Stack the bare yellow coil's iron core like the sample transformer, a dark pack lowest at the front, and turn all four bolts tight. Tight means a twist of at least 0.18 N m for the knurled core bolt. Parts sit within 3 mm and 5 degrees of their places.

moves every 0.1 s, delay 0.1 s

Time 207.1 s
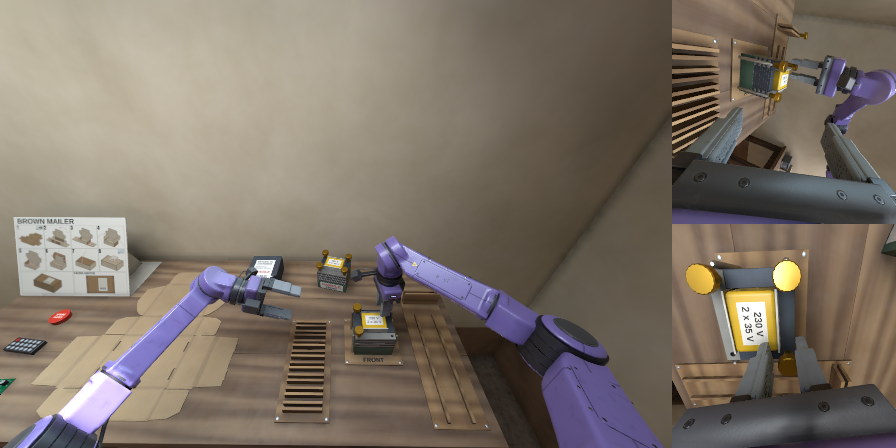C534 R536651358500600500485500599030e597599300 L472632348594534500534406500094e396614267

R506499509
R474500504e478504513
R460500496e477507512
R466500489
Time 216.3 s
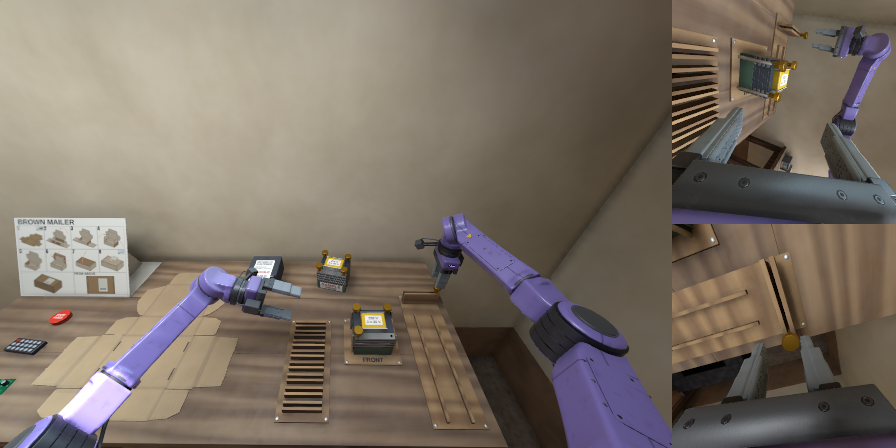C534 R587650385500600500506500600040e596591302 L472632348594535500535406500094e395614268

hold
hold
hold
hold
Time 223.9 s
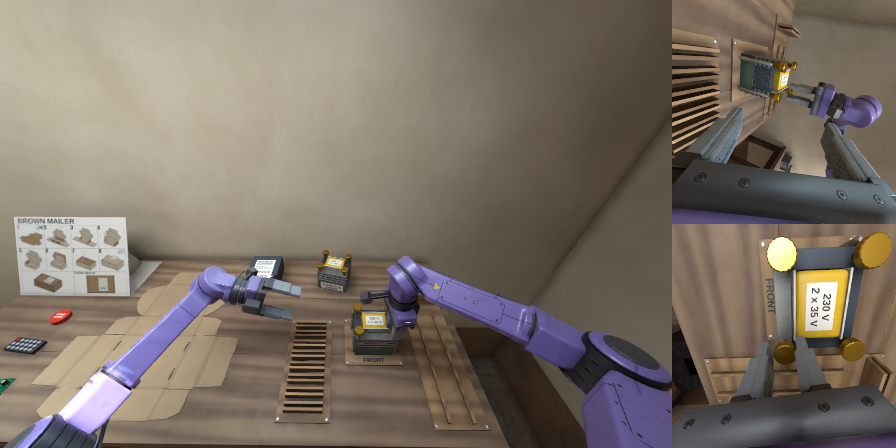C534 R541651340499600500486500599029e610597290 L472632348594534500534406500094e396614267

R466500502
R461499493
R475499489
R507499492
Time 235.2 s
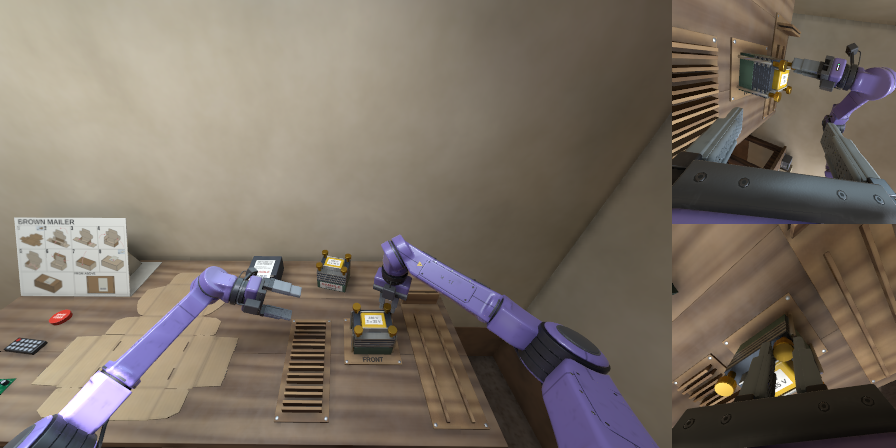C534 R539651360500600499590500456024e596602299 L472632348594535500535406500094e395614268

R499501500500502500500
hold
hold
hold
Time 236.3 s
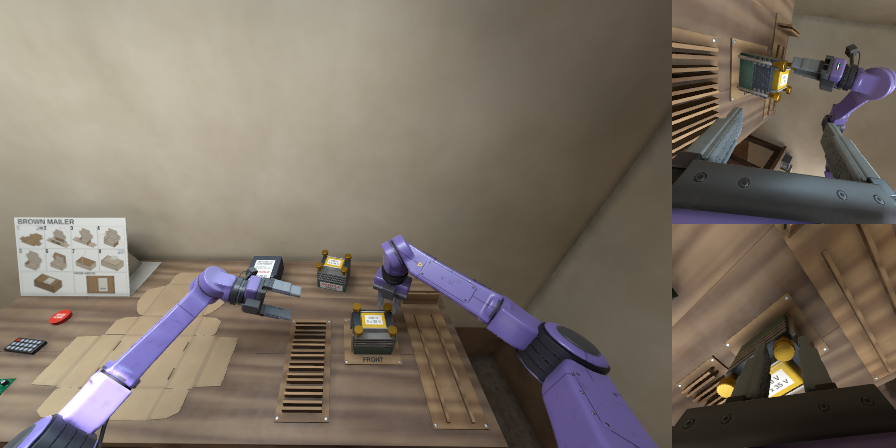C534 R539651359500600499589500454035e596603299 L472632348594534500534406500094e395614268

R500497500
R499493500500499500500
R493487495500487500500
R485482488500471500500
R477484482500455500500
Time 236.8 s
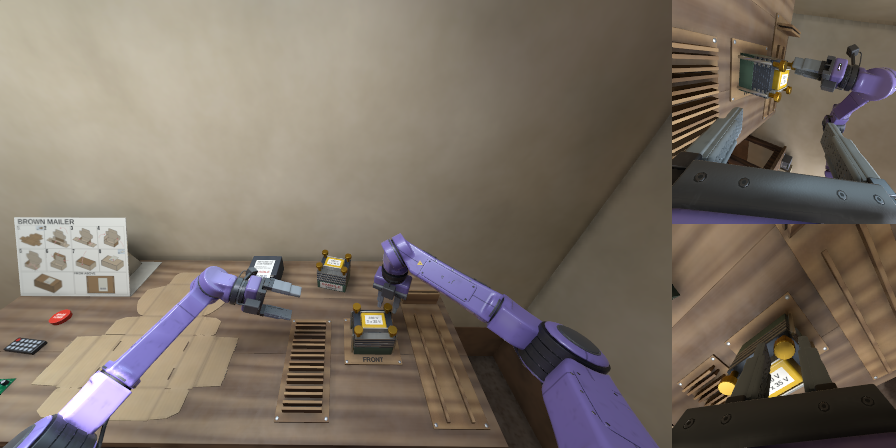C534 R539649359500600499590500455035e596602299 L472632348594534500534406500094e395614268

R472489477500445500500
R469495475500440501500
R468498475499438501500e494492506
R468500475499438501500e491494507
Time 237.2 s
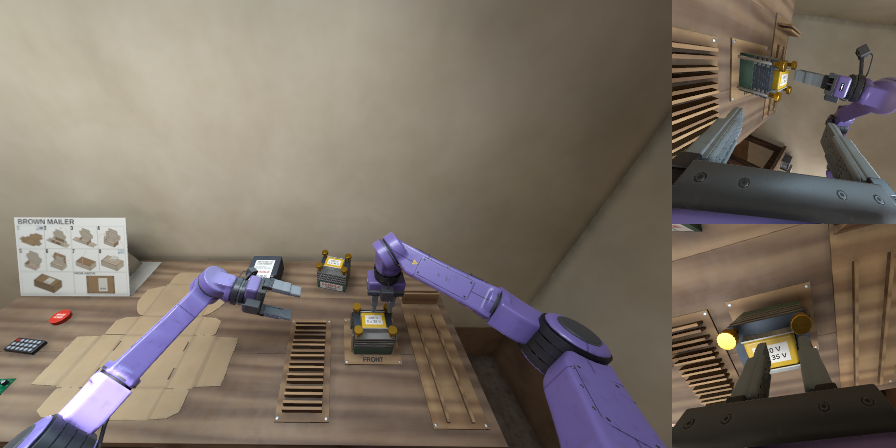C534 R530645353500600500599500511035e596597301 L472632348594534500534406500094e395614268

R469500475499438500500e490495507
R469501475500438501500
R469502475500438501500
R474508479500449501500
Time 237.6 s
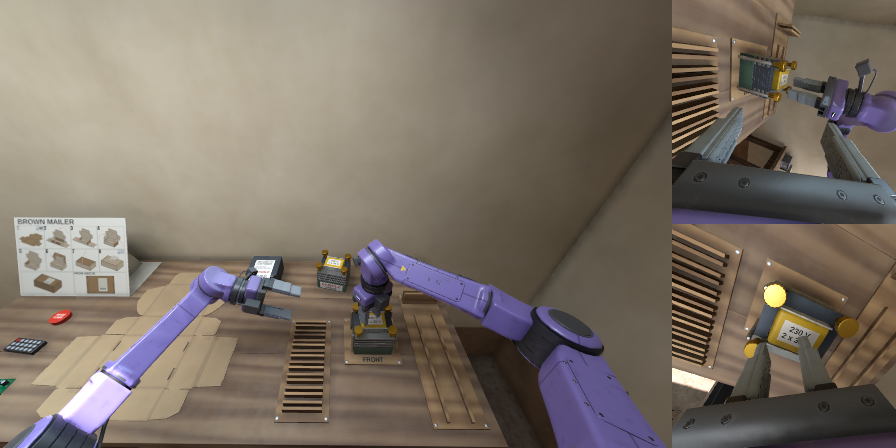C534 R521646345500600499573500568035e593596303 L472632348594534500534406500094e395614268

R482514485500464500500
R490517491500480500500
R496515496
R499510499
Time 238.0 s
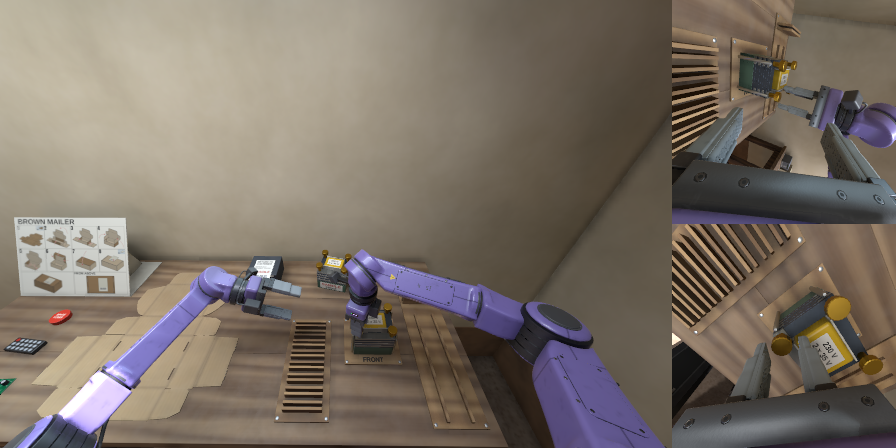C534 R516649341500600499543500590035e591595305 L472632348594534500534406500094e395614268

R500506500500499500465
hold
hold
hold
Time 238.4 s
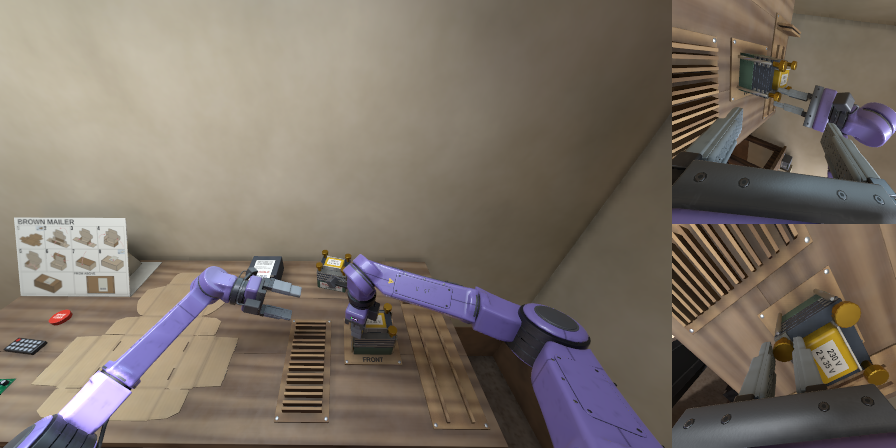C534 R515651341500600499540500591024e590596305 L472632348594534500534406500094e395614268

R500501500500501500500
R500501500500518500500
R500501500500541500500e499512497
R500501500500562500500
R500501500500574500500
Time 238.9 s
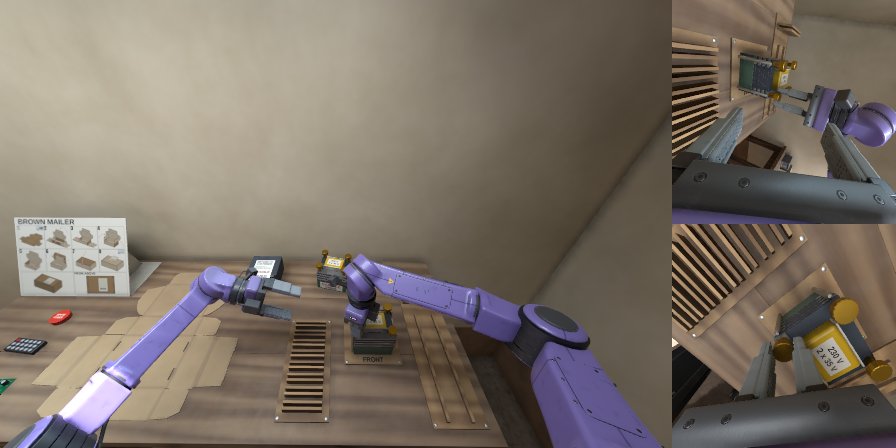C534 R515651341500600499557500582025e590598304 L472632348594534500534406500094e395614268

R500501499500579500500
R500502499500581499500e495522494
R500502499499581499500
R499502499499580500500
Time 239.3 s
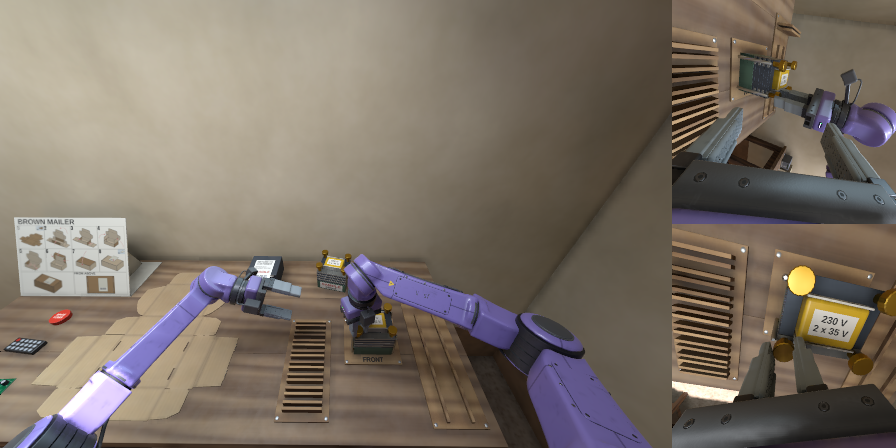C534 R515651341500600500596500528025e590602303 L472632348594534500534406500094e395614268

R499502500499563500500
R499502500500541500500
hold
R500502500500509500500
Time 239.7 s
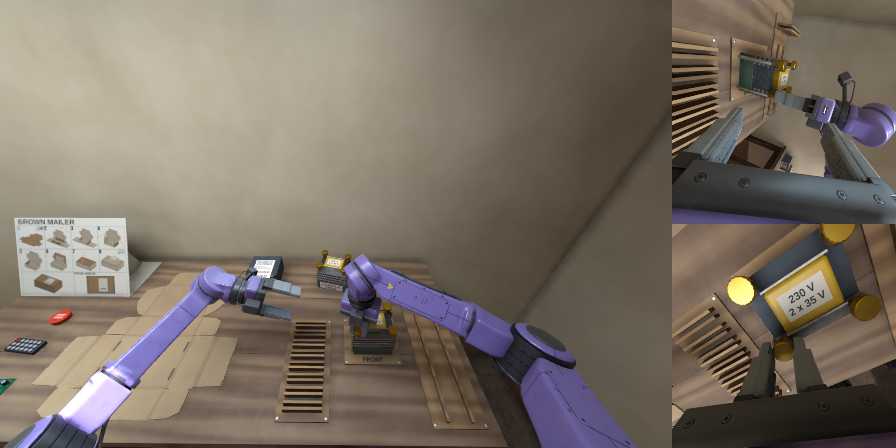C534 R515651341500600499591500458024e588608302 L472632348594535500535406500094e395614268

hold
hold
hold
R500500500500500500500
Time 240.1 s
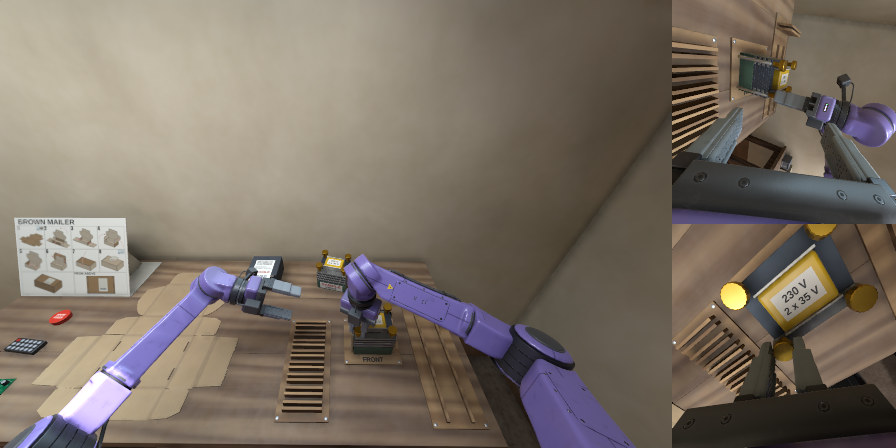C534 R515651341500600500589500454024e588608301 L472632348594534500534406500094e395614268

hold
hold
hold
R500500500500500500511
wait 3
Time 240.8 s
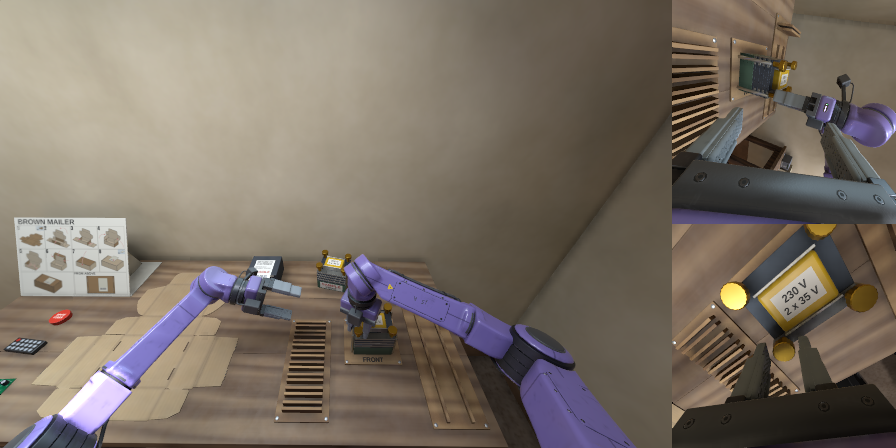C534 R515651341500600499589500454035e588608301 L472632348594534500534406500094e395614268

hold
R500498500
R500494500
R500488504500490500500
R500483511500474500500
R500484517500458500500
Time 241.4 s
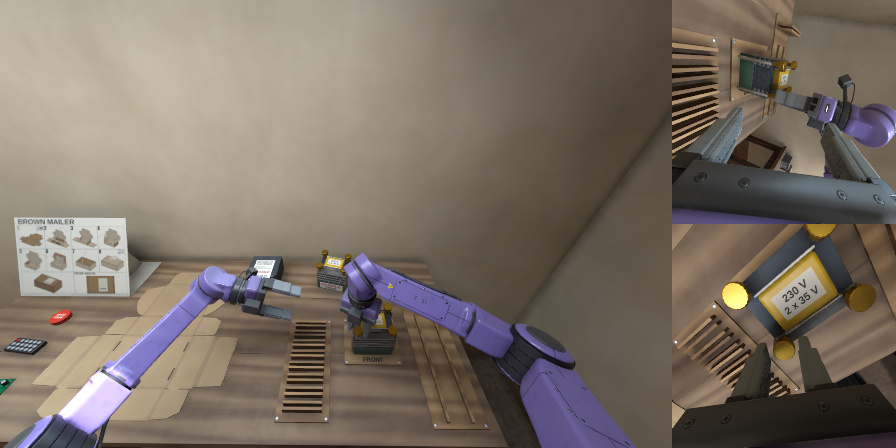C534 R515649341500600499590500457035e588606302 L472632348594534500534406500094e395614268

R500488522500447501500
R500494524500441501500
R500497525500439501500e493482509
R500499525500438501500e492484508
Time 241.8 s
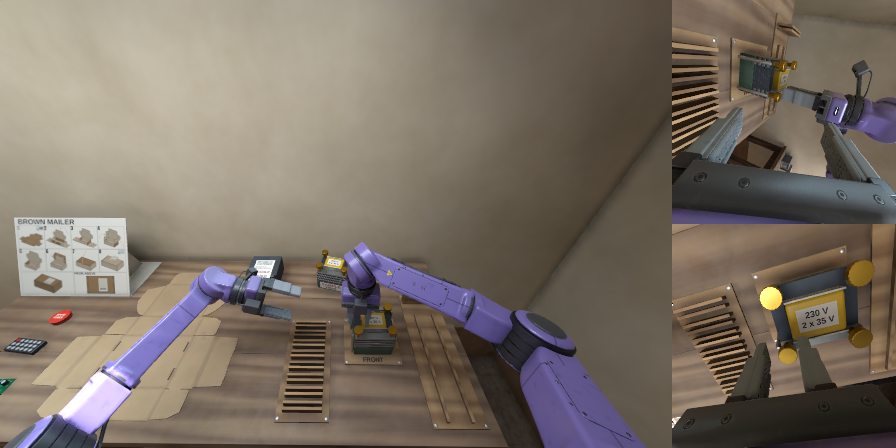C534 R515646347500600499600500508035e587599305 L472632348594534500534406500094e395614268

R500499525500438500500e490485508
R500500525500438500500
R500502525500438501500
R500507521500447501500
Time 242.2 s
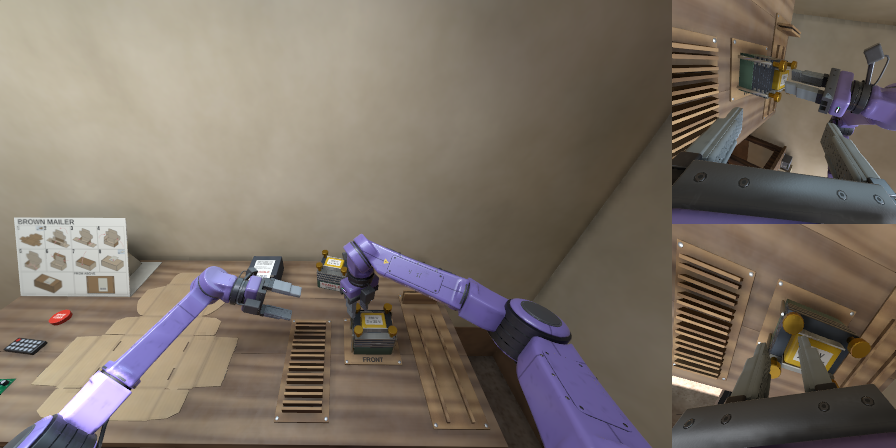C534 R515646355500600499576500566035e583594308 L472632348594534500534406500094e395614268

R500513516500460501500
R501516509501476501500
R501515505501488500500
hold
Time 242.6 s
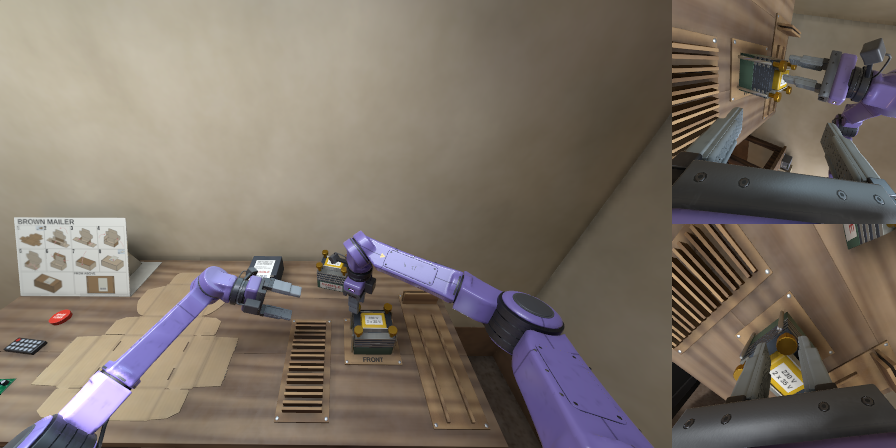C534 R515649359500600499543501590035e582593309 L472632348594534500534406500094e395614268

R500506500500498500465
hold
R500501499500500500500
hold
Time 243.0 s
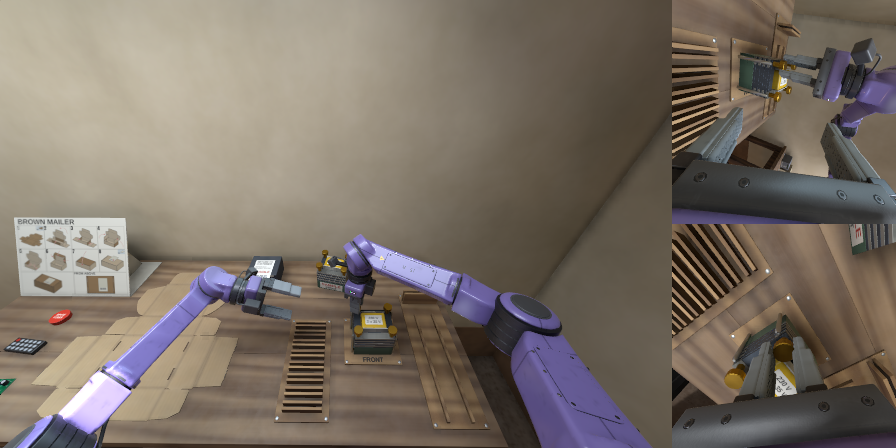C534 R515651360500600499540501592024e581594309 L472632348594534500534406500094e395614268

R500501500
R500501500500514500500
R500501500500537500500
R500501500500558500500e498515497
R500501500500572499500
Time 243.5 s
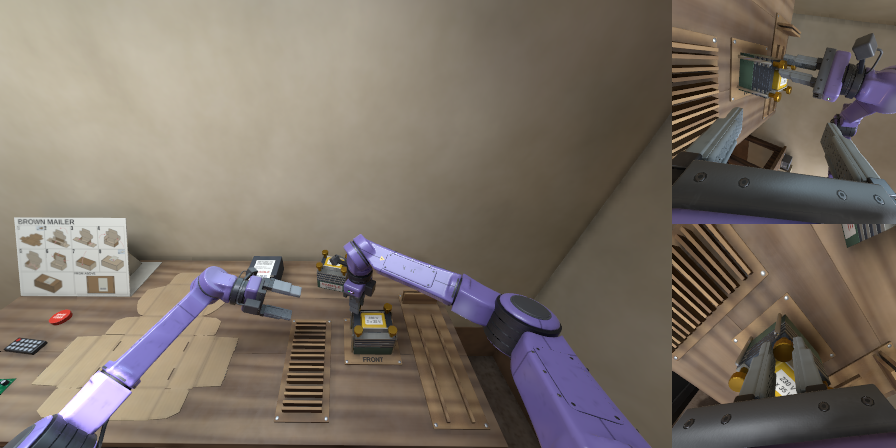C534 R515651360500600499562501579024e581595308 L472632348594534500534406500094e395614268

R499501500500578499500
R500501499500581499500
R500501499500582499500
R500501499500582500500e496519495
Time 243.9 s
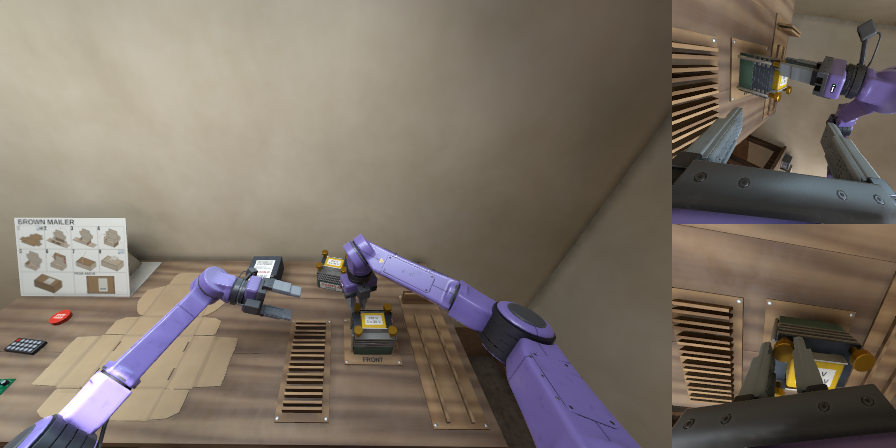C534 R515651360500600499599500512025e580600307 L472632348594535500535406500094e395614268

R499502499500567500500
R499502500500545500500
hold
hold
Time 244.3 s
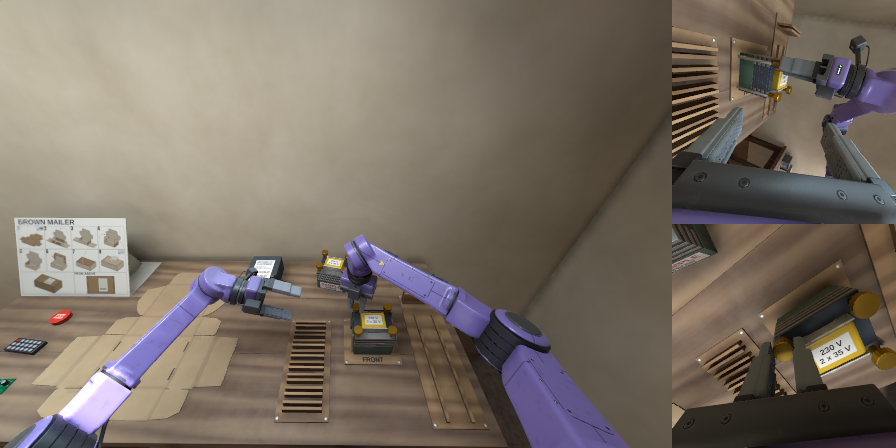C534 R515651360500600500591500459024e579603307 L472632348594535500535406500094e395614268

hold
hold
R500500500500500500500
hold
hold
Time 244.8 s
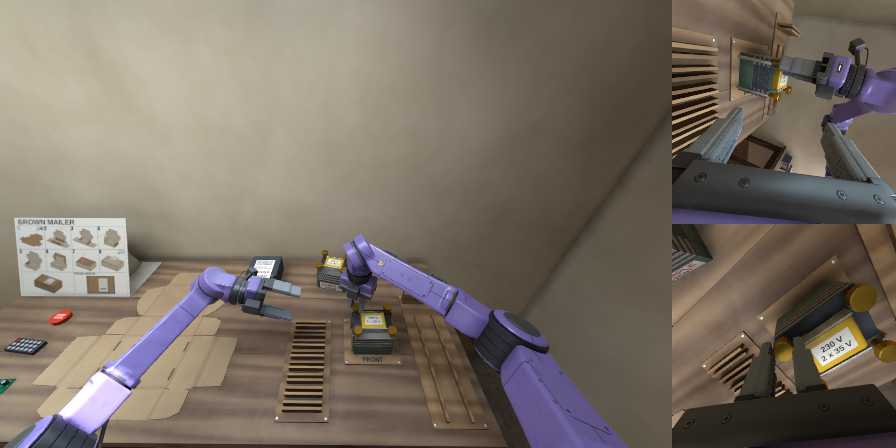C534 R515651360500600500589500454024e579604307 L472632348594535500535406500094e395614268

hold
hold
R500500500500500500511
hold
hold
